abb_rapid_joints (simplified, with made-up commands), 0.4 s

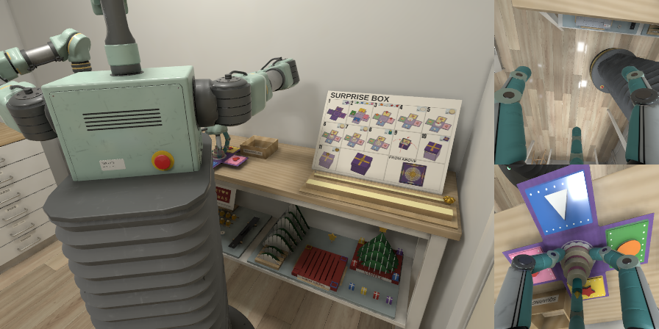R joints 92 36 -107 109 112 -89 90, 463 -163 856, 0 0 -100, 99 16 0, 43, tips 0 -28 146, 25 15 146, -26 16 146. L joints 103 53 -84 112 -122 128 -75, 439 266 1056, 0 0 -100, 0 -100 0, 142, tips 0 82 147, 71 -41 147, -71 -41 147. Torso joints 344. Base. Camera -653 -199 1342, 89 -6 -44, -9 -99 -4
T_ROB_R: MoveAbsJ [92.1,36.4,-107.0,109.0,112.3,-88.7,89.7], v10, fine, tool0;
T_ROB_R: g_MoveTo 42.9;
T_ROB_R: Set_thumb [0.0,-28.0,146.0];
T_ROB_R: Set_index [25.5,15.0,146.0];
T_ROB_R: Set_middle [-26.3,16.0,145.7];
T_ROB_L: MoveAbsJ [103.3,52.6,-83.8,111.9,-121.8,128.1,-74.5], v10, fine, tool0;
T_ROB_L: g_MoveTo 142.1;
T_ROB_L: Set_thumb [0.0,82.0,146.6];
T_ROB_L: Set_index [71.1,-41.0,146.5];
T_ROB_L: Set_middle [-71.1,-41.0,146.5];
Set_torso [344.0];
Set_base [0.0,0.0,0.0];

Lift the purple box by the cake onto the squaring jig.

T_ROB_R: MoveAbsJ [93.0,36.5,-106.9,108.7,113.6,-89.2,89.4], v10, fine, tool0;
T_ROB_R: g_MoveTo 28.0;
T_ROB_R: Set_thumb [0.0,-13.4,140.2];
T_ROB_R: Set_index [7.1,3.8,137.9];
T_ROB_R: Set_middle [-8.3,5.0,138.8];
Set_base [-0.1,0.0,0.0];
